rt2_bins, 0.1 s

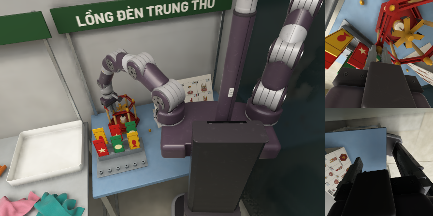R 260 -310 379, 0 0 -100, -93 -38 0, 94. L 379 549 194, -1 -1 -100, 77 -64 0, 16. Base. Camera -590 164 1140, 72 6 -69, 4 -100 -5

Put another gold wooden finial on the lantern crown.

0 128 128 128 128 128 128 0 128 128 126 128 128 128 255 128 128 128
